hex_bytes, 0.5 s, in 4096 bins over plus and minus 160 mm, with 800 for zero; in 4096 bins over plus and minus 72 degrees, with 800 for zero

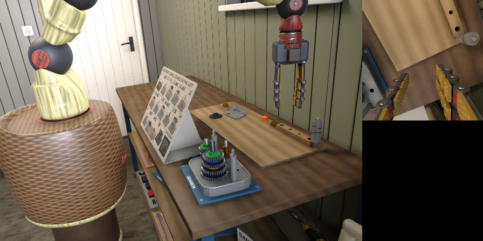R 301 288 832, 0 100 0, 100 0 -6, 46. Base. Camera 494, -4 36 93, 100 10 0

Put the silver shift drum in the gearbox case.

A6FCBA8C680C8008E5A79800800800
